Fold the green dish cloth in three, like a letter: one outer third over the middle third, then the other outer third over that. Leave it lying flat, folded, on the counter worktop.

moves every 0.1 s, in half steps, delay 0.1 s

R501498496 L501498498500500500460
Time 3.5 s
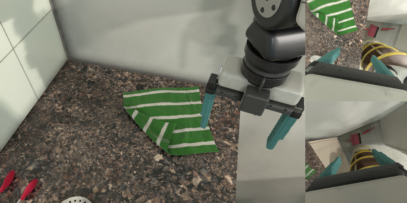C549 R642606338500600500593500463110e661519254 L539602319500600500593500463110e562515236

L493502508500494500460
L482510524500484500460
L469520541500474500500
R501500498 L459528552502468501460
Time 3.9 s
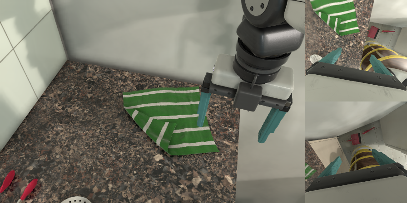C549 R643606338500600500593500463110e661519254 L536604323500600500596500471092e563514240

L455534560502464501460
L455536560500462500464
L457540558500462500500
L459544554501462502500
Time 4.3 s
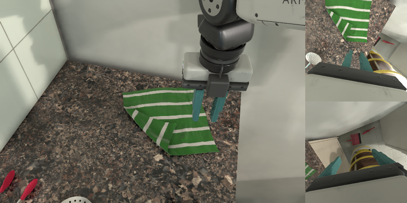C549 R642606338500600500593500463110e661519254 L526612337501600499600499498027e564515260

L461548553501462502500
L462552549502462501500
L465558546502464501500
L468562543502464501500
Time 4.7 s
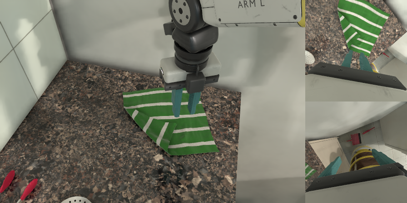C549 R642606338500600500593500463110e661519254 L517623349500600499596500527027e564520280

L472566538502462501500
L476570532501462502500
L480570525501464502500
L485566521502468501500
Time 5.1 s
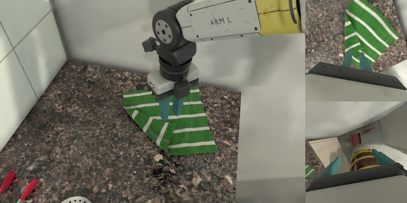C549 R642606338500600500593500463110e661519254 L510641358500600499583500556027e561530300

L490556514502474501500
L494544507502480501500
L498526501502486501500
hold
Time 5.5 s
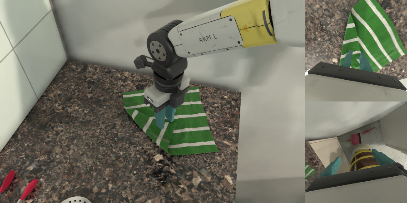C549 R642606338500600500593500463110e661519254 L509651360500600500574500568027e560535306

L501500498
hold
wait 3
L503494497
hold
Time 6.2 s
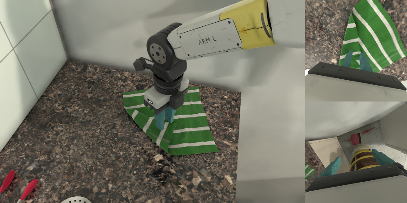C549 R642606338500600500593500463110e661519254 L509651360500600500573500569027e560536306

hold
L501498496
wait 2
L501502496
L502506494498500499500
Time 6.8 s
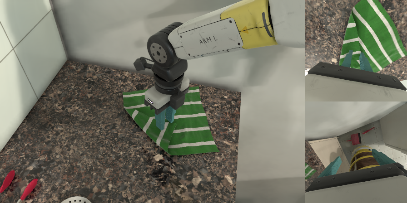C549 R642606338500600500593500463110e661519254 L509651360500600500573500569027e560535306

L502508492
L502508492
L502506492
L502506492
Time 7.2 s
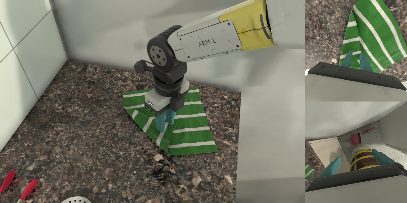C549 R642606338500600500593500463110e661519254 L509653359500600499573500569027e560536307

L502508494
L501510496
L501510496
L501508498
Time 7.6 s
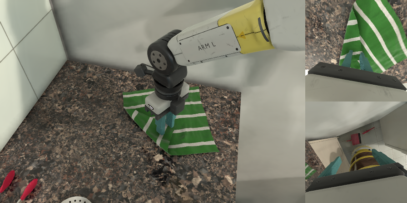C549 R642606338500600500593500463110e661519254 L509656358500600499573500569027e560537308

L501508498
L501498496
hold
hold
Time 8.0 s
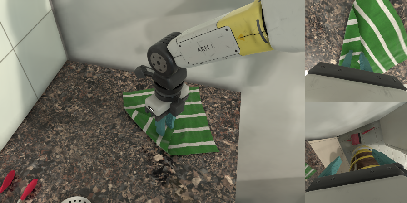C549 R642606338500600500593500463110e661519254 L509656358500600499573500569027e560537308

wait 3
L501500498
L501502498500500500490
L501502498500500500490
L501502498500500500490
hold
L501502496500500500490
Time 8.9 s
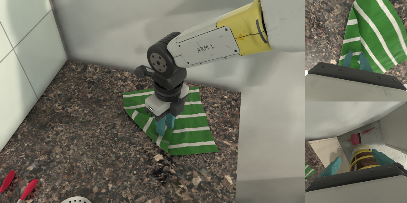C549 R642606338500600500593500463110e661519254 L509656359500600499573500569017e559537308

L501502496500500500492
L501502496500500500494
hold
hold
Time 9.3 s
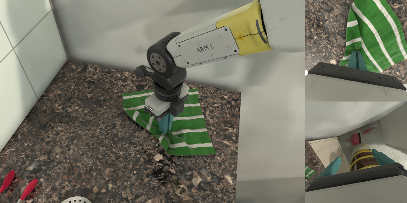C549 R642606338500600500593500463110e661519254 L509656358501600500573500569005e559537308

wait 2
L501502496499500502490
hold
L501502496500500500500
hold
